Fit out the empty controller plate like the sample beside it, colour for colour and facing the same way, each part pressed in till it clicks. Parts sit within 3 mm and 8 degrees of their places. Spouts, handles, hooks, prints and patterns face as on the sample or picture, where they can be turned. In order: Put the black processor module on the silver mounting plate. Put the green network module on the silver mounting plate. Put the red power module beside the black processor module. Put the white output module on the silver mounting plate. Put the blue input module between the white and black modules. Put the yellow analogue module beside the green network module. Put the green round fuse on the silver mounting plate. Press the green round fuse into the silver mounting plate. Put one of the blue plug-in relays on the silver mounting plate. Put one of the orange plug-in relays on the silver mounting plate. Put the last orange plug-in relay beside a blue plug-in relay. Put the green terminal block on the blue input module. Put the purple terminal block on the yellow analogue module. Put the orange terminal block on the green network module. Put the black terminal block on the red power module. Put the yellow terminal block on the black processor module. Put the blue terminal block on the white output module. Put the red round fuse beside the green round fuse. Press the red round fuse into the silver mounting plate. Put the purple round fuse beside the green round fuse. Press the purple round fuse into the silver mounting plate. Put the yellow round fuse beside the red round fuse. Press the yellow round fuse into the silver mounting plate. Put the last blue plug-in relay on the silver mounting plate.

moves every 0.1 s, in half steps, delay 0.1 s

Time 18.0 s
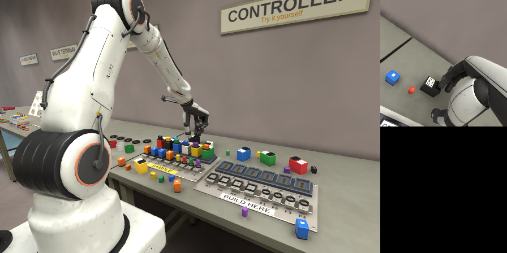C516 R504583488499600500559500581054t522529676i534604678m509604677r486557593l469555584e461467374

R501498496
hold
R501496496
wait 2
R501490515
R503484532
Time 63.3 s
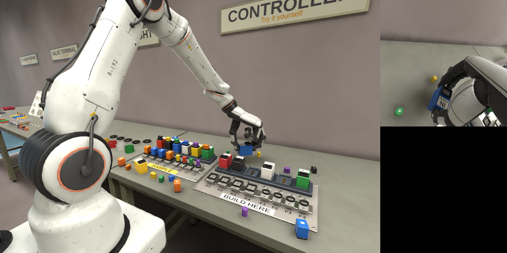C516 R560583439501600501600499504051t521529676i534601678m509601678r486559581l469559573e474464363

R497482479498538501500
R496482481498538500500r500502499
R496482481498538500500
R498480481498538501500
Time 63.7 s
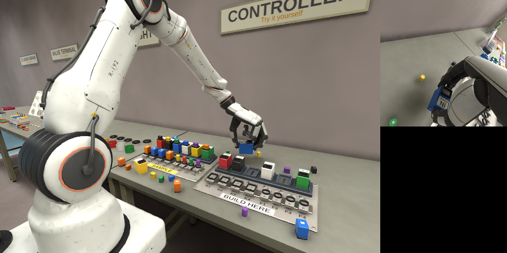C516 R559579435501600501596499472051t521529676i534601678m509601678r486561579l469560572e473465365

R499482479498538501500
R497482479500538502500
R497482479500538502500
R498482481498538501500
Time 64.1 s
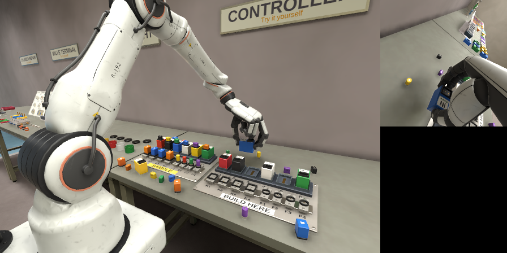C516 R559575430501600501584500445051t521529676i534601678m509601678r486561579l469560572e474467367

R498484481498538501500
R497488479498538501500
R497492479500538500500
R499496479500538500500
